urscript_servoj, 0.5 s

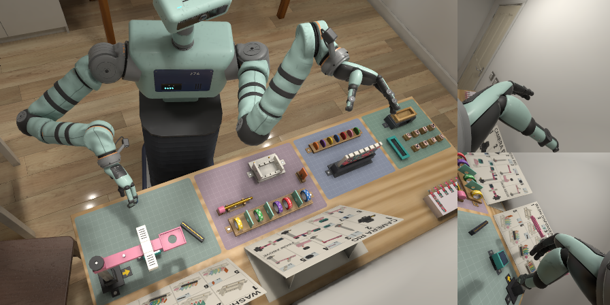R joints 30 59 -17 140 58 -82 49, 464 -192 187, 44 0 -90, 75 54 37, 41, tips 12 13 105, 18 66 105, 4 66 105. L joints 105 8 33 110 -6 -122 99, 492 347 660, 99 -6 -12, -7 -100 -3, 81, tips 13 10 103, 18 -89 104, 3 -89 105. Torso joints 225. Base. Camera 854 -74 1172, -46 19 -87, 13 98 14
servoj([0.5169, 1.0280, -0.2904, 2.4494, 1.0151, -1.4227, 0.8628]) # right
rq_move(127) # right
set_thumb([0.012, 0.013, 0.105]) # right
set_index([0.018, 0.066, 0.105]) # right
set_middle([0.004, 0.066, 0.105]) # right
servoj([1.8292, 0.1361, 0.5812, 1.9141, -0.0997, -2.1271, 1.7289]) # left
rq_move(0) # left
set_thumb([0.013, 0.010, 0.103]) # left
set_index([0.018, -0.089, 0.104]) # left
set_middle([0.003, -0.089, 0.105]) # left
set_torso([0.225])
set_base([0.000, 0.000, 0.0000])

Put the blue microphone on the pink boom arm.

servoj([0.4314, 1.1704, -0.2790, 2.4465, 1.2001, -1.1500, 0.3875]) # right
servoj([1.8316, 0.1373, 0.5807, 1.9114, -0.1006, -2.1272, 1.7297]) # left
set_base([0.000, 0.000, -0.0001])
